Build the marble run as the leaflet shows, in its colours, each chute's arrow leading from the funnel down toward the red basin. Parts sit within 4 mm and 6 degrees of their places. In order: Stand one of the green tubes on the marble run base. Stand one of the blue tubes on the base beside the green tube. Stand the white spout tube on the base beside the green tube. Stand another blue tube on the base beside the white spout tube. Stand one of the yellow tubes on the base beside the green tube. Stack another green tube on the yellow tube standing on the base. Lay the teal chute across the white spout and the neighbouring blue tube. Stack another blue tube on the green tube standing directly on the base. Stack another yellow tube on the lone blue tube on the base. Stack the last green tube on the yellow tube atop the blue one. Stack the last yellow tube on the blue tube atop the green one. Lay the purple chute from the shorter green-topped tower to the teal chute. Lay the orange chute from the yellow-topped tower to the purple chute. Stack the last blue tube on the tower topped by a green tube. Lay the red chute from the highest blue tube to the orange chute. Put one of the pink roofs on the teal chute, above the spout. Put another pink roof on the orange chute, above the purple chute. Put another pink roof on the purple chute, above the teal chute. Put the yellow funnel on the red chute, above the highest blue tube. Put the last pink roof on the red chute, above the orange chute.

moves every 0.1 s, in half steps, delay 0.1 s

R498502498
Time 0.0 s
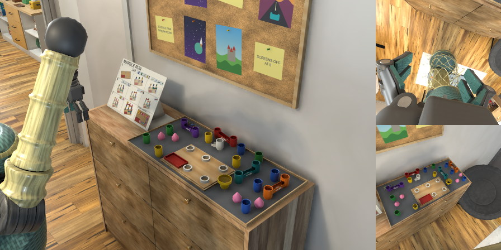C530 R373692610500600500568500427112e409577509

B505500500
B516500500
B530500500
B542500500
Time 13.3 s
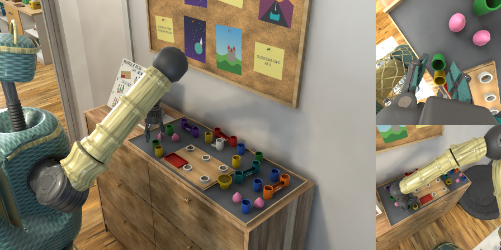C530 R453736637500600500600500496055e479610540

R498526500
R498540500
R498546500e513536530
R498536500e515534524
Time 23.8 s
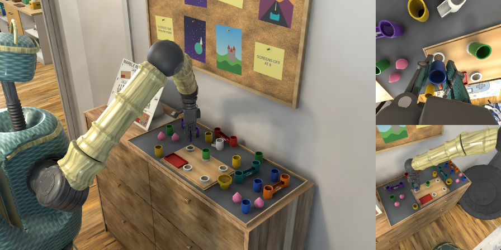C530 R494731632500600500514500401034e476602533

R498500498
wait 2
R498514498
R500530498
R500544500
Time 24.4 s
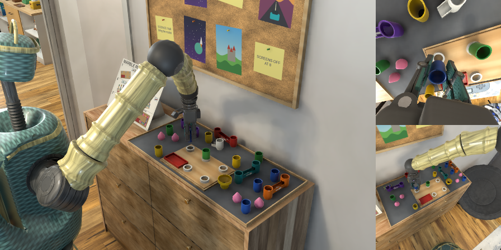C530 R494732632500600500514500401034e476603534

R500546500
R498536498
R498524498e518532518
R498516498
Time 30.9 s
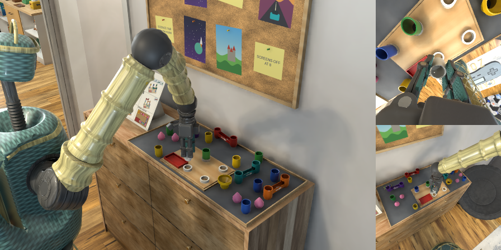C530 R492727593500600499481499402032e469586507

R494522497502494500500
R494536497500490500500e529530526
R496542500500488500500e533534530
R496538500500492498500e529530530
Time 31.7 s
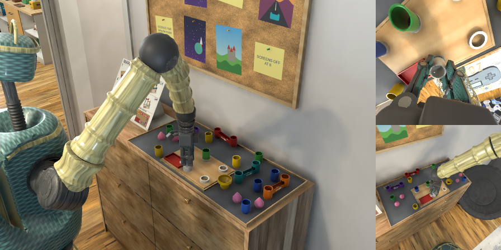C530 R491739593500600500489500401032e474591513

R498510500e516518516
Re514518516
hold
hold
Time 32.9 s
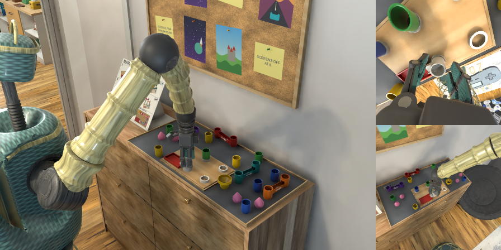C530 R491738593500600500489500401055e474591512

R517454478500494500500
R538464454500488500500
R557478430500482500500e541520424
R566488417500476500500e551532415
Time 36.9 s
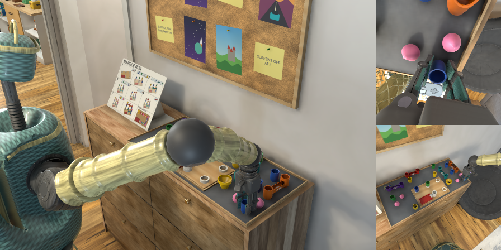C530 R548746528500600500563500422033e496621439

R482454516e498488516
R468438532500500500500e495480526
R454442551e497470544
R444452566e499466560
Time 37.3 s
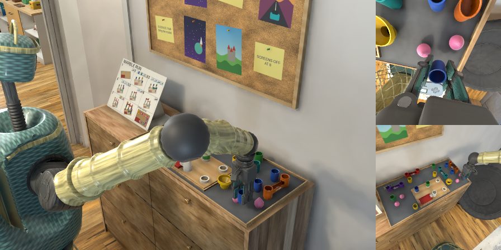C530 R543736533500600500563500422033e493617439

R439466571e504470569
R435474573e505474573
R433482572e507476577
R430488576e506480583
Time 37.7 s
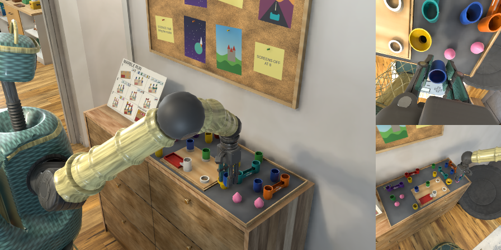C530 R530728549501600499563499422033e491609449

R432496578e508484588
R434502577e507488590
R442508565e510494584
R451514553
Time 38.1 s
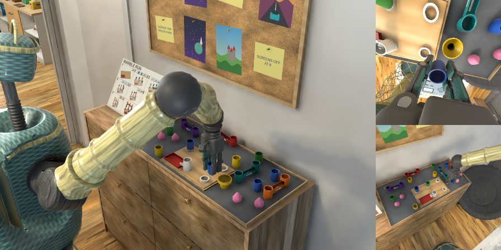C530 R514728567500600499563499422033e489601469

R465516536
R481514520
R491508507
hold
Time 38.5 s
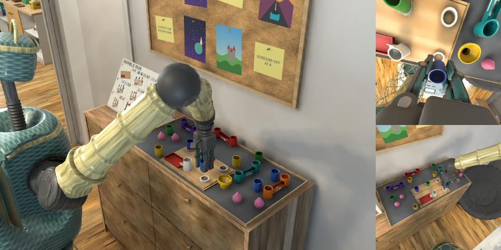C530 R509731573500600499563499422033e489600476

hold
hold
hold
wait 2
R500516498
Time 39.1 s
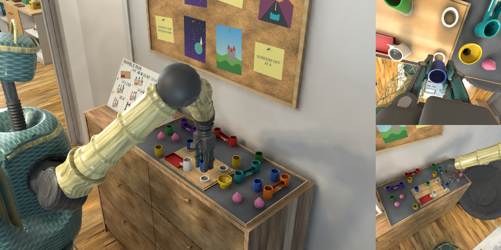C530 R509731573500600500563500422033e489600476

R500530498
R500542500e526528531
R500546500
R498538498
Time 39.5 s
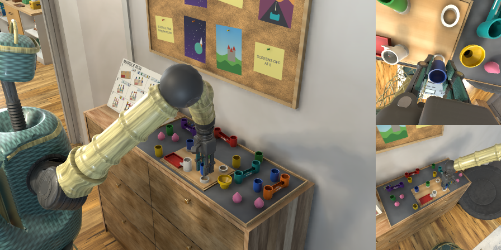C530 R510737573500600499563500422033e491603479

R496524498
R496514500
R498514500
hold
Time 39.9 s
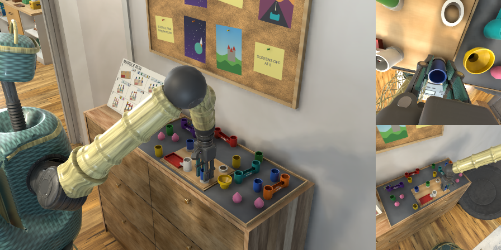C530 R510743573500600500563500422033e493604482

hold
R498502498500500500522
hold
R498500498
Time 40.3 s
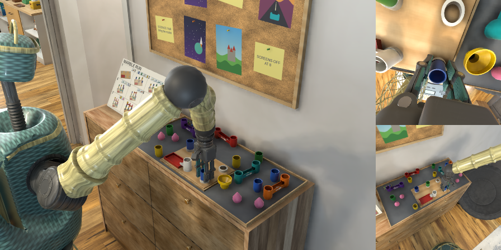C530 R510743573500600499563500422043e493605482

R498496500
R498486500
R498474500
R503458504e503504492
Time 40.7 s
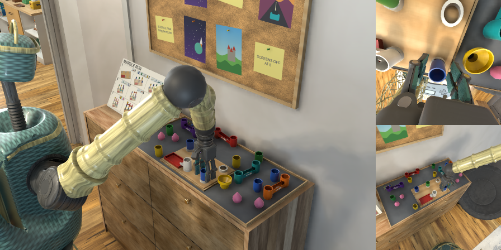C530 R510741573500600500563500422055e492604482

R515448512
R537454531
R558470549e525526543
R573486563e535540559
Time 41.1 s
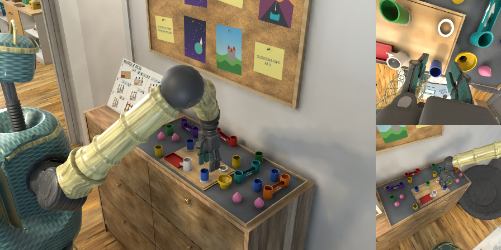C530 R516731578500600500563500422055e491603479

R579498566e538546569
R577504564e535550575
R575510561e533552577
R568516557e531554574
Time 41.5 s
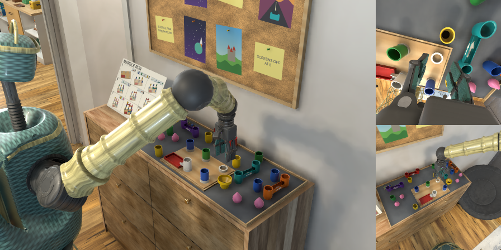C530 R534730592499600499563500422055e497610490

R555522549e526552568
R537522531
R518518514
R505508505
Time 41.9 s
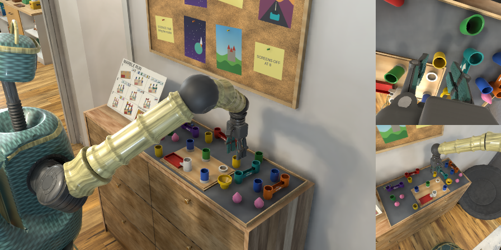C530 R545735601499600499562500422055e502619501

hold
hold
hold
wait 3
R498512498
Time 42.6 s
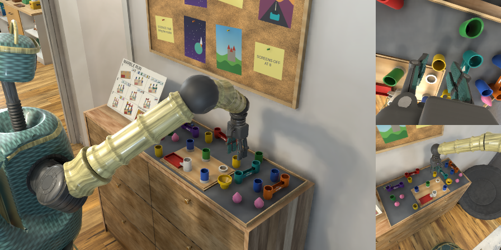C530 R545735602500600500563500422055e502619503

R498524498
R500540498
R500548498
R498540498
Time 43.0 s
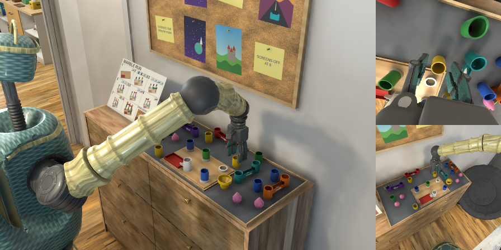C530 R546741602500600499563500422055e503621504

R498524498502500500460e516530516
R498510498502500498460e513524512
R498504498500500498460e508520515
R496502500500500500466
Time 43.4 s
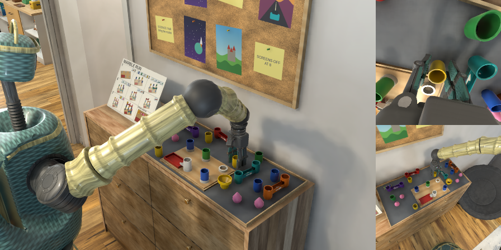C530 R546747601500600500562500422034e505624505

hold
hold
R493488495
R487470492
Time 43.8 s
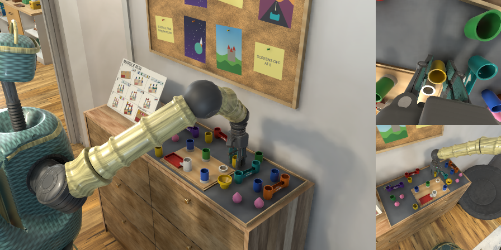C530 R546747601500600500562500422034e505624505

R470448480
R453434468
R444436463e482466468
R444450463e485474470
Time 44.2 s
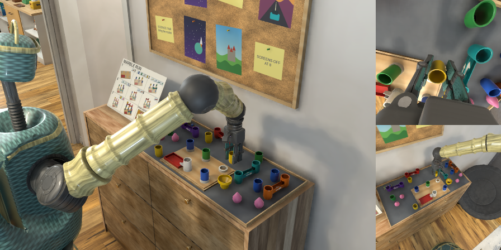C530 R540737597500600501562500422034e501616498

R459478471e494488485
R474498481e502502502
R487506490e508512513
R494502497e510514517
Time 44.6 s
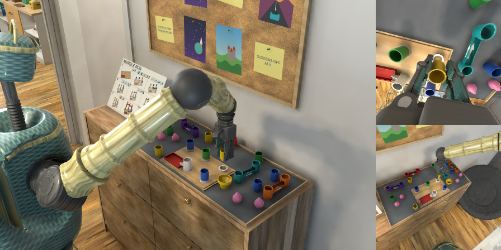C530 R531731591500600500563500422034e497610491

hold
hold
hold
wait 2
R498514498
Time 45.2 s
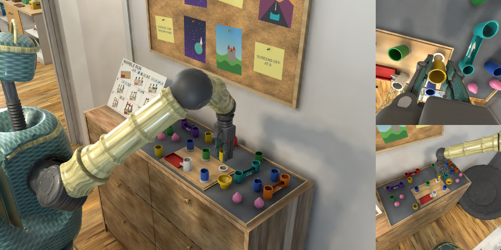C530 R531731591500600500563500422034e497610491

R496530498
R496544500
R498548500
R498538500e519532528
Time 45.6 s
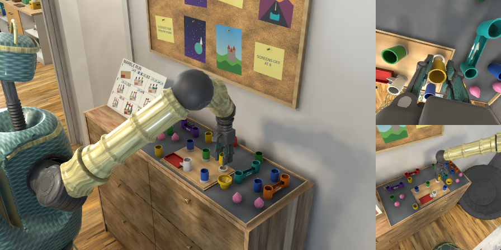C530 R531737591500600500562500422034e498612493

R496524500e517528522
R496514498e514522520
R498510498e512520520
hold
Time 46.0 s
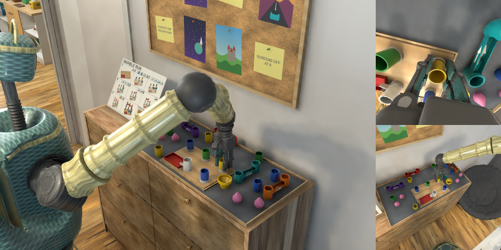C530 R531743591500600500563500422034e500614495

hold
R498504498500500500521
R498500498
hold
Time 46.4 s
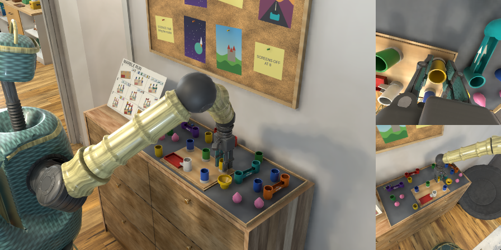C530 R531743591500600500563500422037e500615495

R498496500
R496486500
R498472500
R504448502
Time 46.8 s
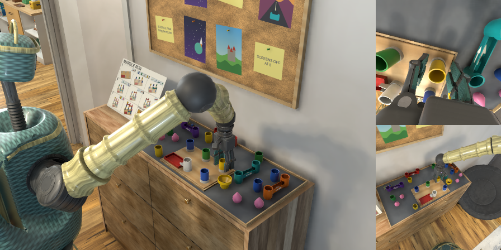C530 R531742591500600500563500422055e500614495

R513432508e498498502
R540438519e508514515
R567456530e518530534
R584480536e528546554
